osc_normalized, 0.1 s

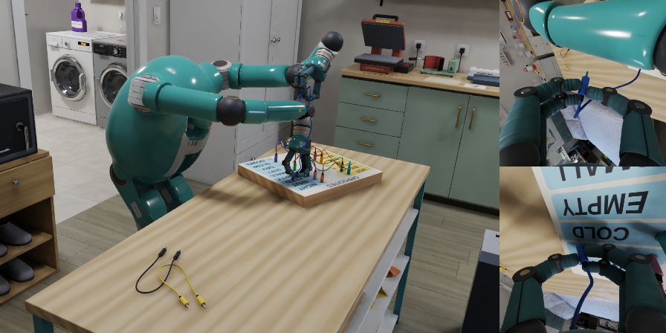R 572 -38 67, 12 -40 -91, 41 85 -32, 4, tips 0 -13 129, 12 10 131, -12 6 129. L 571 -42 353, -8 -74 -67, 31 62 -72, 4, tips 0 13 130, 12 -10 131, -12 -6 131. Base. Camera 1202 -1525 705, -45 82 -35, 87 50 6

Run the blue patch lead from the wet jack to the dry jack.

[0.000, 0.000, 0.000, 0.000, 0.000, 0.000, 1.00, 0.000, 0.009, 0.002, 0.000, 0.000, 0.000, 0.000, -0.007, 0.003, 0.000, 0.000, 0.000, 0.000, 0.000, 0.000, 1.00, 0.000, 0.000, 0.000, 0.000, 0.000, 0.000, 0.000, 0.000, 0.000, 0.000, 0.000, 0.000]
